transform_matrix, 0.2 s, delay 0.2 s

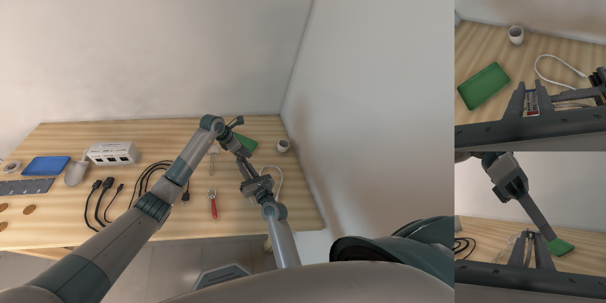R 551 -187 133, 98 17 -8, 16 -98 -14, 19. L 589 -228 132, 3 -59 -81, -98 -17 9, 24. Camera 128 -20 747, 62 -15 -77, -24 -97 0
right matrix: 0.106 0.155 0.982 0.551 -0.126 -0.978 0.168 -0.187 0.986 -0.142 -0.084 0.133; gripper: 0.019
left matrix: 0.187 -0.982 0.031 0.589 -0.791 -0.169 -0.588 -0.228 0.583 0.085 -0.808 0.132; gripper: 0.024

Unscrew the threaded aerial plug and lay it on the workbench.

right matrix: 0.137 0.117 0.984 0.550 -0.386 -0.908 0.162 -0.186 0.912 -0.402 -0.079 0.133; gripper: 0.000
left matrix: 0.187 -0.982 0.030 0.589 -0.791 -0.169 -0.588 -0.227 0.582 0.086 -0.808 0.133; gripper: 0.000
